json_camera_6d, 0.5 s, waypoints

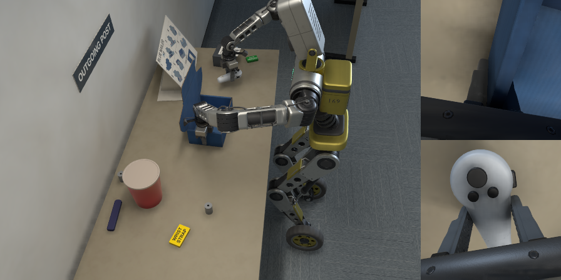R 106 -341 2253, 8 67 74, 39 66 -64, 46. L -26 4 2003, 7 67 74, 23 -73 64, 9. Base. Camera 1501, -8 -67 -73
{"right": {"position": [0.106, -0.341, 2.253], "rotation": [0.919, -0.336, 0.207, 0.387, 0.661, -0.643], "gripper": 0.046}, "left": {"position": [-0.026, 0.004, 2.003], "rotation": [-0.971, -0.125, 0.204, 0.229, -0.732, 0.642], "gripper": 0.009}, "base": [0.000, 0.000, 0.000]}

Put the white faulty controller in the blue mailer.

{"right": {"position": [0.085, -0.327, 2.171], "rotation": [0.425, -0.690, 0.587, 0.902, 0.267, -0.339], "gripper": 0.040}, "left": {"position": [-0.026, 0.004, 2.003], "rotation": [-0.971, -0.124, 0.206, 0.229, -0.733, 0.641], "gripper": 0.000}, "base": [0.000, 0.000, 0.000]}
